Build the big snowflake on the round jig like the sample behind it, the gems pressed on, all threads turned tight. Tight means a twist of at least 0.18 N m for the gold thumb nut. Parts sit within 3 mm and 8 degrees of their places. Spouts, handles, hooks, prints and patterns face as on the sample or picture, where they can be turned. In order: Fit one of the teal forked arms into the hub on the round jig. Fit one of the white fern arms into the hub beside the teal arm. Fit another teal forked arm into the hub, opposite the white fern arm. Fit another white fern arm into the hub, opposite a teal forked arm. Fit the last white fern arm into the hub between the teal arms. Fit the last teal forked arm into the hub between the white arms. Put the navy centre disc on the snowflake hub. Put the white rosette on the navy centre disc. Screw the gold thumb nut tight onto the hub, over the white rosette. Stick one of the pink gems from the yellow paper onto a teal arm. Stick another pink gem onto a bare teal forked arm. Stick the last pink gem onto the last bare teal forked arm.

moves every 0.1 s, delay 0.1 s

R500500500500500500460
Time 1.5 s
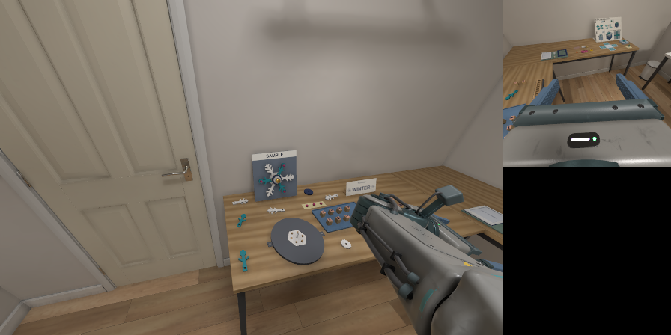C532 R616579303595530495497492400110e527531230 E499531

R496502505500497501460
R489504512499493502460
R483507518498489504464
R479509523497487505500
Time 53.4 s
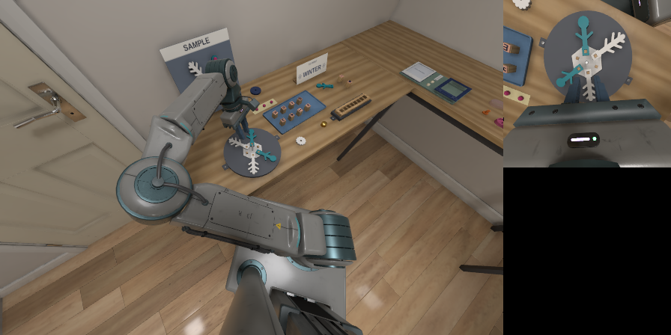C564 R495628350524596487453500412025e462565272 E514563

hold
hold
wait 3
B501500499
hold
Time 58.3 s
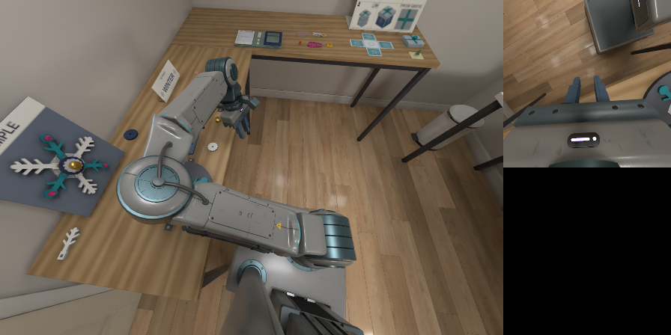C564 R495628350524596487452500412025e462564272 E514563

B528501501
B543500498
B554500496
B560500496
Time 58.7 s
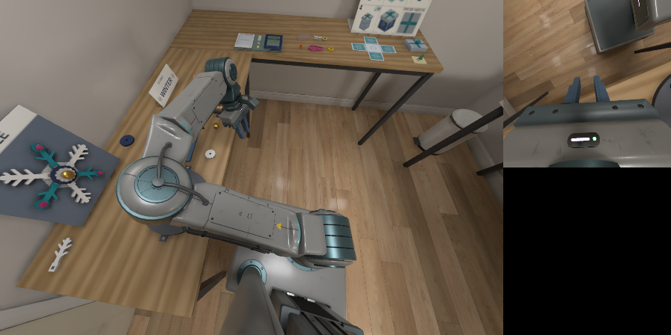C564 R495628350524596487453500412025e462564269 E514563

B561500498
B557500498
B549500499
B537500499
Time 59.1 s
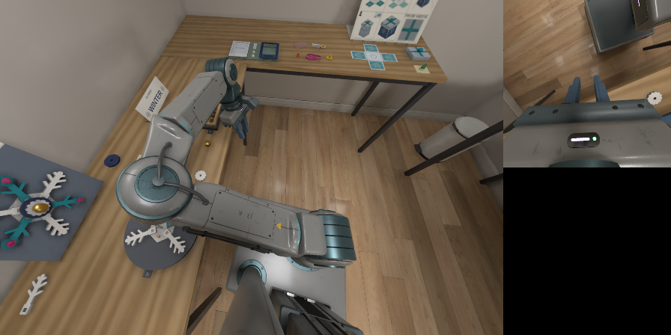C564 R495628350524596487452500412025e462564271 E514563

B522500499
B508500500
R500499498 B501500505
B500500513
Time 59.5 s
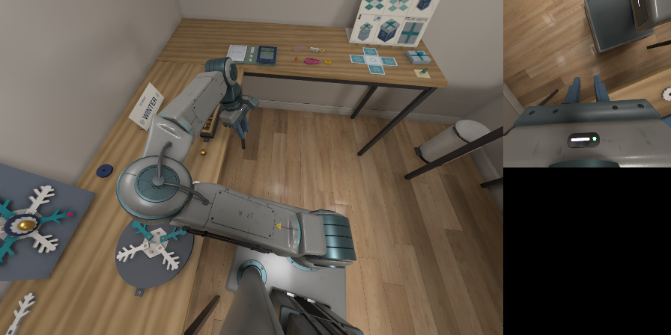C564 R495628350524596487452500412025e462564272 E514563

B502500521
B504500527
B506500533
R500500500 B507500538
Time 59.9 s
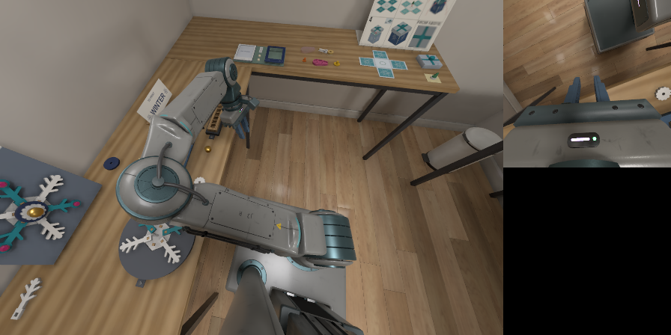C564 R495628350524596487452500412025e463564272 E514563

B508500543
B508500547
B509500553
R499500500 B510501558
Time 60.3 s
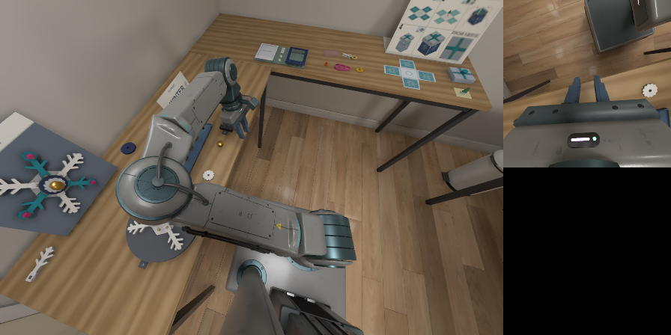C564 R494628350524596487452500412025e463564273 E514563

B511501564
B512501567
B512501571
B513501575
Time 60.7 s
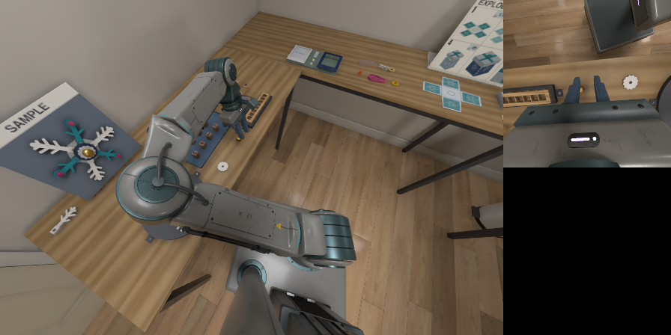C564 R494628350524596487452500412025e462564271 E514563

R500500499 B513501579
B514501581
B515501583
B515501585
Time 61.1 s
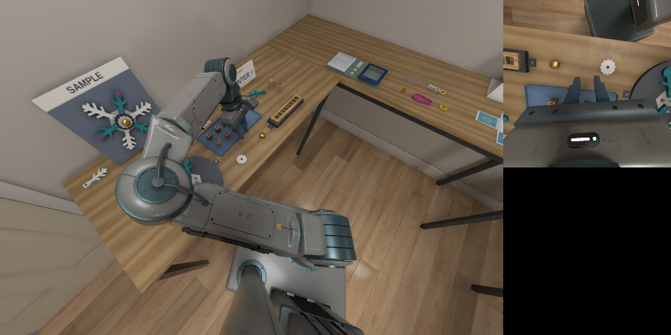C564 R494628350524596487452500412025e462564271 E514563

B515501587
B515502589
B515502590
B515502589
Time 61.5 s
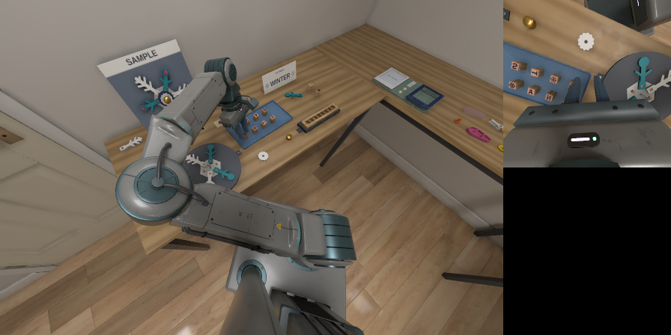C564 R494628350524596487452500412025e462564271 E514563

B515502587
B515502586
B515502585
B515502583
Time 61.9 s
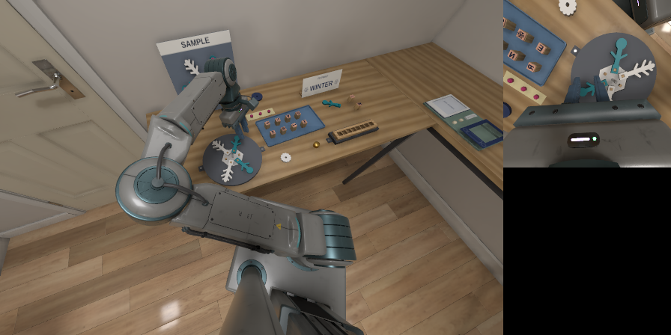C564 R494628350524596487452500412025e462564271 E514563

B514502581
B513501579
B513501576
B513501573
